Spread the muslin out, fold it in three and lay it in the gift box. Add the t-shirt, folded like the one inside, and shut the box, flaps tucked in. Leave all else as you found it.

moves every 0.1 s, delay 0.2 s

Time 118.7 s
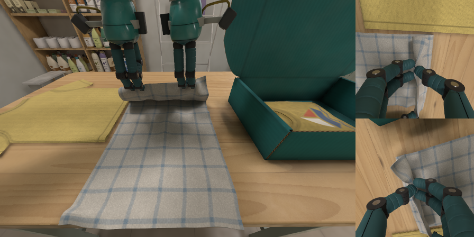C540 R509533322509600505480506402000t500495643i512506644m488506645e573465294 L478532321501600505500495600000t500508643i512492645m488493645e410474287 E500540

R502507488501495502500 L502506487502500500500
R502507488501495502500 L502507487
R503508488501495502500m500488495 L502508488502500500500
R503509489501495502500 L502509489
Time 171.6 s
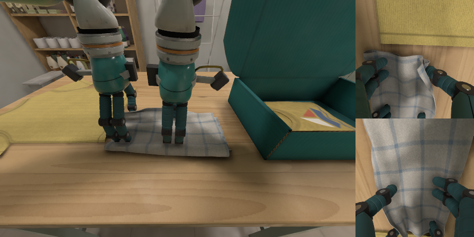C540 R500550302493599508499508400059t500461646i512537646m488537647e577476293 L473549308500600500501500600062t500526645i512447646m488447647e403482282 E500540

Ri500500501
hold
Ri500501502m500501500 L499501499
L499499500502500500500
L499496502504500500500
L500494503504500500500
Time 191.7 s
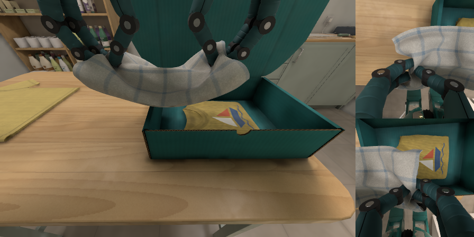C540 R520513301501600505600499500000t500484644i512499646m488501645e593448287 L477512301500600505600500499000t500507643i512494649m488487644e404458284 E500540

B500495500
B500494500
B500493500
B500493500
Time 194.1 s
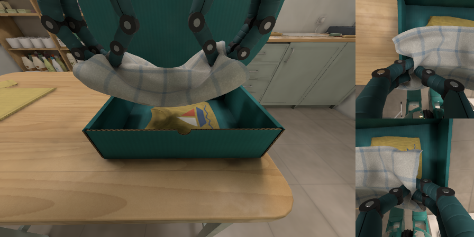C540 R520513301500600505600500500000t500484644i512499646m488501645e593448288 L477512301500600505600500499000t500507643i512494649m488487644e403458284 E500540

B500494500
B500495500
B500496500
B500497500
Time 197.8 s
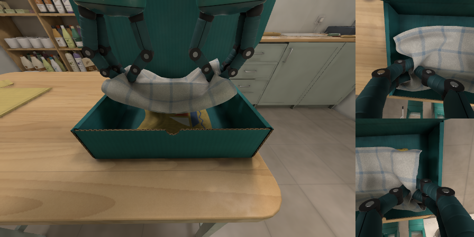C540 R522523309509599507600491500000t500484644i512499646m488501645e589453290 L479522309492599507600508500000t500507643i512494649m488487644e410462288 E500540

R501515502501500498500 L500515502500500502500
R500515501500500498500 L500515501500500501500t500484492
R500516500 L500515500500500501500
R501515501500500499500 L500515500500500502500
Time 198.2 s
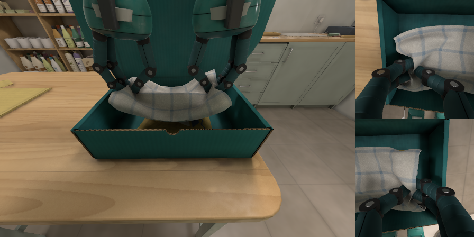C540 R522530310511599507599489500000t500484644i512499646m488501645e587456291 L479529310489599507599511500000t500507643i512493649m488487644e412466289 E500540

R501515501500500499500 L500515500
R501516500499500499500 L500515500
R501516500499500499500 L499516500
R501514500 L498515500499500501500
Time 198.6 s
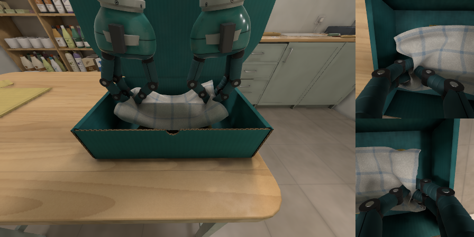C540 R522537310513599507599487500000t500484644i512499646m488501645e586460292 L479535310487599507599513500000t500507643i512493649m488487644e414469289 E500540

R501511500 L499511500
R501507500 L500507500
R501503501 Lt500483491
hold
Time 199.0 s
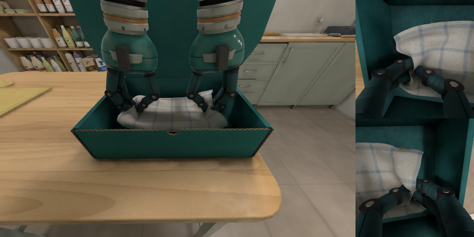C540 R522542310514599506599486500000t500484644i512499646m488501645e585464292 L479541310486599506599514500000t500507643i512493649m488487644e415473289 E500540

R501500500 L499501500
hold
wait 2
R501503500 L499503500
R501505500 L499505500
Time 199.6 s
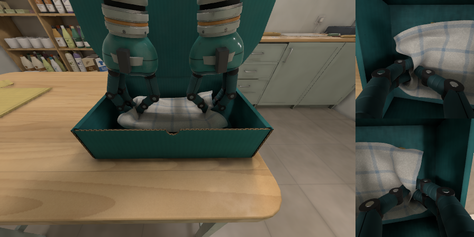C540 R522543310513599506599486500000t500484644i512499646m488501645e585464292 L479541310486599506599514500000t500507643i512493649m488487644e415473289 E500540

R501504500 L499504500
L499502500
R501501500499500499500
hold
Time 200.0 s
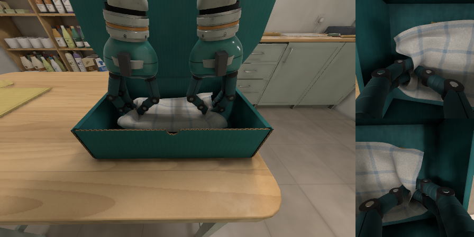C540 R522544310513599506599487500000t500484644i512499646m488501645e585465292 L479543310486599506599514500000t500507643i512493649m488487644e415474289 E500540

hold
R500500500m500487493 L500499500t500484492
R499498500t500512495i500495496m500496496 L501498500t500492495i500514492m500502499
Rt500499499i500513500m500512500 Lt500507500i500496497m500494502
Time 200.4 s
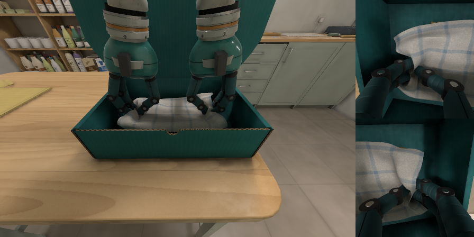C540 R523544310514599505599486501000t500484644i512499646m488501645e585465292 L479543310486599506599514500000t500507643i512493649m488487644e415474289 E500540

Rt500491501i500523501m500522501 Lt500517502i500483498m500489503
Rt500488502i500525501m500523501 Lt500519503i500481499m500488503
Ri500518501m500516501 Lt500515502i500483499m500492501
Rt500495501i500508500m500507500 Lt500506501i500492500
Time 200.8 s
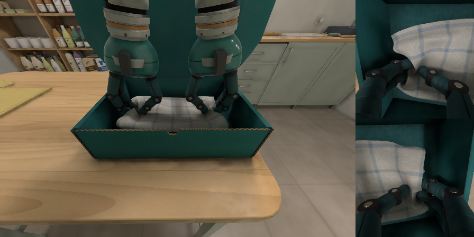C540 R522544310514599505599486501016t500481644i512513646m488514646e584465292 L479542310486599506599514500017t500517644i512486647m488480646e415474289 E500540

Rt500499500 Lt500503500i500498500m500499500
Lt500502500
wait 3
R498493500 L502493500
R497485499 L503484499
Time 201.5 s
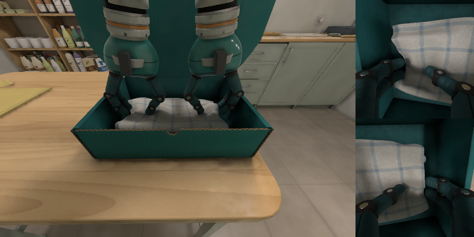C540 R522543310514599505599486501034t500474645i512525646m488525646e584465292 L479542310486599506599514500035t500526645i512475647m488475647e415473289 E500540

R497476498 L503476499t500500501
R498471497 L502471498t500499500
R499469497500500501500 L500469497499500499500
R502470495500500503500e509480496 L498470495499500498500
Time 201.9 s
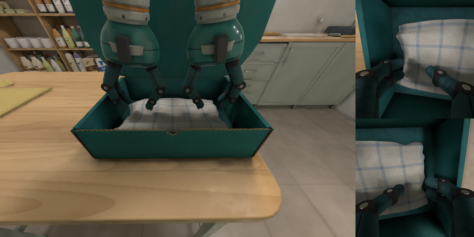C540 R521538310514599505599486501034t500474645i512525646m488525646e584461292 L480536310486599506599514500035t500527645i512475647m488475647e415470290 E500540

R505470492500500504500 L494471493500500496500
R507472490500500505500 L491472491500500494500
R506480492499500505500 L491480492500500495500
R504488495499500503500 L494489495499500497500
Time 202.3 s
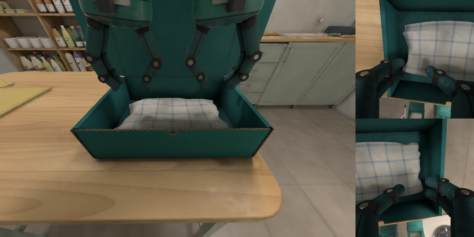C540 R522524308511599506599489500034t500474645i512525646m488525646e588453290 L479523307489599506599511500034t500526645i512475647m488475647e412463289 E500540

R502495498 L498495498
hold
L500500500
hold
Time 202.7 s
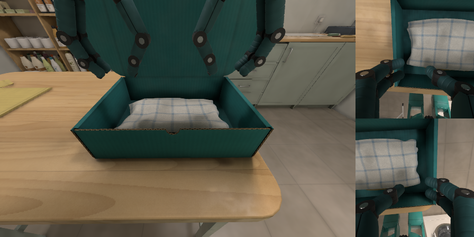C540 R524518305506600505600494500034t500474645i512525646m488525646e593450288 L476516305495600505600505500034t500526645i512475647m488475647e406461286 E500540

hold
R500500500 B500501500
B500503500
B500505500
B500508500
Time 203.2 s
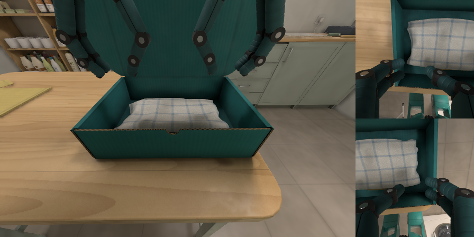C540 R524518305506600505600494500034t500474645i512525646m488525646e593450288 L476516305495600505600505500034t500526645i512475647m488475647e406461286 E500540

B500510500
B500512500
B500514500
B500516500
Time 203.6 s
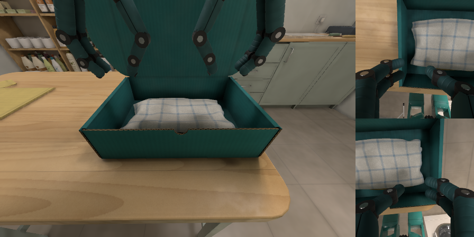C540 R524518305506600505600494500034t500474645i512525646m488525646e594450288 L476516305495600505600505500034t500526645i512475647m488475647e407461286 E500540

B500518500
B500520500
B500522500
B500523500
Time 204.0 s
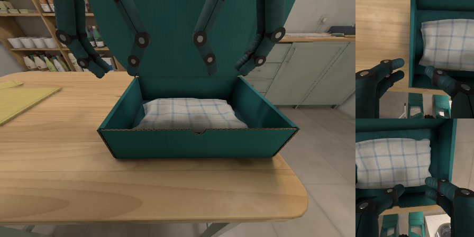C540 R524518305506600505600494500034t500474645i512525646m488525646e594450288 L476516305495600505600505500034t500526645i512475647m488475647e407461286 E500540

B500525500
B500527500
B501529500
B501530500
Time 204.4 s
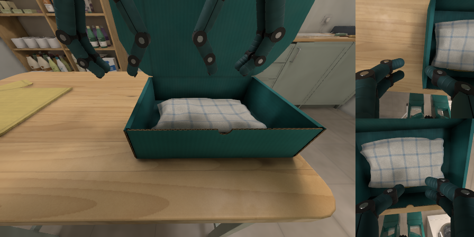C540 R524518305506600505600494500034t500474645i512525646m488525646e594450288 L476516305494600505600506500034t500526645i512475647m488475647e408461286 E500540

B500532500
B500533500
B500534500
B500535500
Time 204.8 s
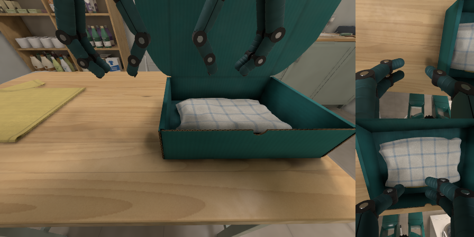C540 R524518305506600505600494500034t500474645i512525646m488525646e595450288 L476517305495600505600506500034t500526645i512475647m488475647e408461286 E500540

B500536500
B500537500
B500538500
B500539500
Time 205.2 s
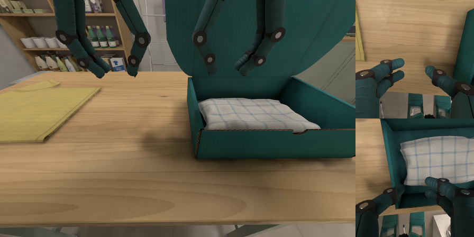C540 R524518305506600505600494500034t500474645i512525646m488525646e595450288 L476516305495600505600505500034t500526645i512475647m488475647e408461286 E500540

B500540500
B501540500
B501540500
B500540500
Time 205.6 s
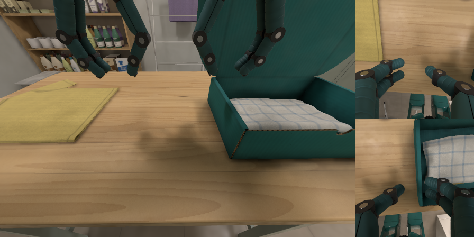C540 R524518305506600505600494500034t500474645i512525646m488525646e595450288 L476516305495600505600505500034t500526645i512475647m488475647e409461286 E500540

B500540500
B500540500
B500540499
B500540499
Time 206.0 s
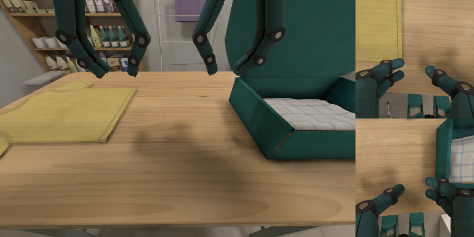C540 R524518305506600505600494500034t500474645i512525646m488525646e595450288 L476516305495600505600505500034t500526645i512475647m488475647e409461286 E500540

B500540500
B500539501
B501539500
B501538500
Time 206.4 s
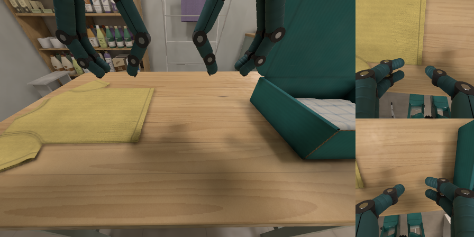C540 R524518305506600505600494500034t500474645i512525646m488525646e595450288 L476516305495600505600505500034t500526645i512475647m488475647e409461286 E500540

B500537500
B500536500
B500535500
B500533500
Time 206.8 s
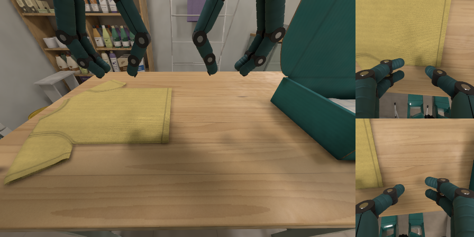C540 R524518305506600505600494500034t500474645i512525646m488525646e595450288 L476517305495600505600505500034t500526645i512475647m488475647e408461286 E500540

B500532500
R501500500500500501500 B500531500
B500530500
B500528500
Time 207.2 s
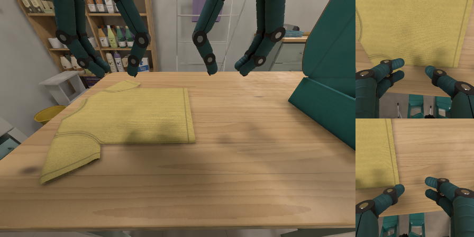C540 R524518305506600505600494500034t500474645i512525646m488525646e595450288 L476516305495600505600505500034t500526645i512475647m488475647e408461286 E500540

B500526500
B500525500
B500523500
B501521500
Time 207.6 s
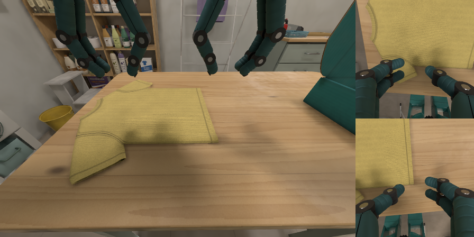C540 R524518305505600505600495500034t500474645i512525646m488525646e595450288 L476517305495600505600505500034t500526645i512475647m488475647e408461286 E500540

B501519500
B500517500
B500515500
B500513500
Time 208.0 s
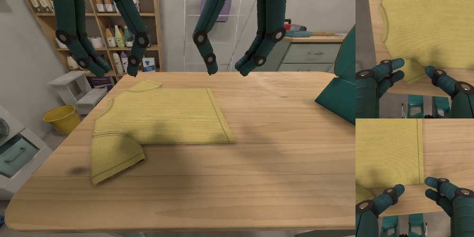C540 R524518305505600505600495500034t500474645i512525646m488525646e595450288 L476517305495600505600505500034t500526645i512475647m488475647e407461286 E500540

B500511500
B500509500
B500507500
B500504500
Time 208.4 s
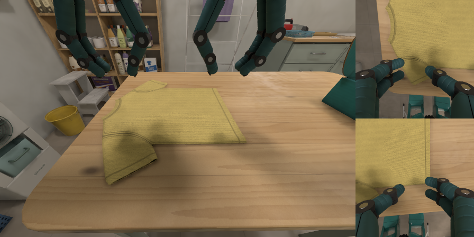C540 R524518305505600505600495500034t500474645i512525646m488525646e594450288 L476516305495600505600505500034t500526645i512475647m488475647e407461286 E500540

B500502500
hold
hold
hold
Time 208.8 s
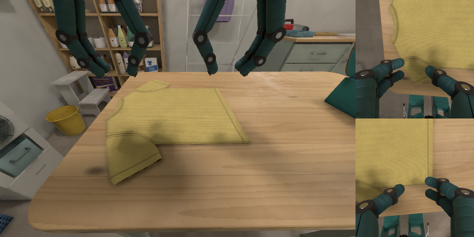C540 R524518305505600505600495500034t500474645i512525646m488525646e594450288 L476516305495600505600505500034t500526645i512475647m488475647e406461286 E500540

R501503499500502500500 L500503497500496500500
R503506498500505501500 L500506494500492499500
R505509497500507501500 L501509491501488499500
R506510497500509501500 L501510489501485499500
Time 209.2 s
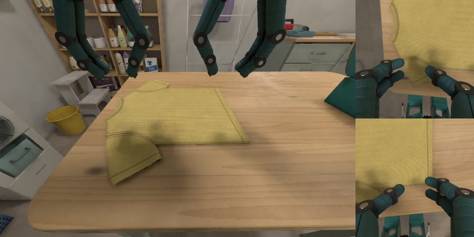C540 R524518305505600505600495498034t500474645i512525646m488525646e594450288 L476517304495600505600505504034t500526645i512475647m488475647e406461286 E500540

R506512497500509501500 L501511488500484498500
R506512497500509502500 L500512488500484498500
R506512496500510502500 L500512488501484499500
R506511496500510501500 L501511488501484499500
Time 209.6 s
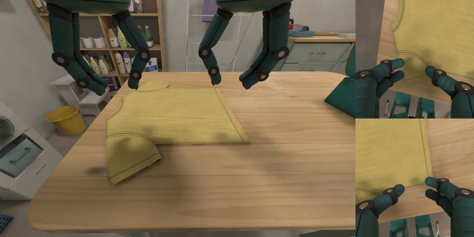C540 R526523303504600504599497486034t500474645i512525646m488525646e596453287 L477522299496600504597503526034t500526645i512475647m488475647e405464286 E500540

R506512496500509501500 L502512488500484498500
R506512497500509501500 L501512488500484498500
R506512497500510501500 L501512488500483499500
R506511497500510502500 L501511488500483499500
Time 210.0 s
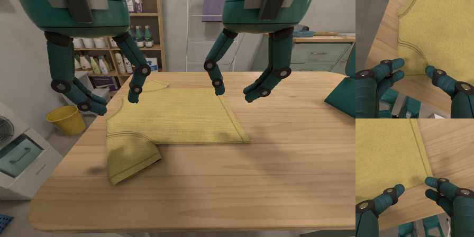C540 R529527302503600504596499473034t500474645i512525646m488525646e599456286 L477526295497600504589501546034t500526645i512475647m488475647e404467285 E500540

R506511496500509502500 L501511488500484499500
R506511496500509501500 L501511488500484498500
R506512496500509501500 L500512488500484498500
R506512497500509501500 L500512488500484499500
